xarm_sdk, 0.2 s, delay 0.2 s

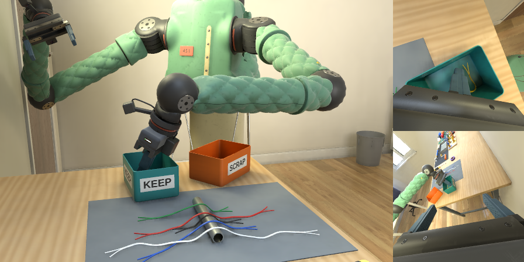R 769 -210 306, 52 65 -55, 58 -74 -33, 110. L 934 156 38, 0 -44 -90, -100 -2 0, 0. Camera 1665 565 352, -91 -34 -25, -35 94 0
right.set_servo_cartesian([768.9, -209.8, 305.8, -149.0, -50.1, 13.3])
right.set_gripper_position(850)
left.set_servo_cartesian([934.4, 155.7, 37.6, 179.7, -26.2, -88.8])
left.set_gripper_position(0)

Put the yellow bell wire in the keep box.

right.set_servo_cartesian([768.8, -209.9, 305.8, -149.1, -50.1, 13.3])
left.set_servo_cartesian([934.2, 157.0, 33.8, 179.8, -26.1, -88.8])
left.set_gripper_position(1)
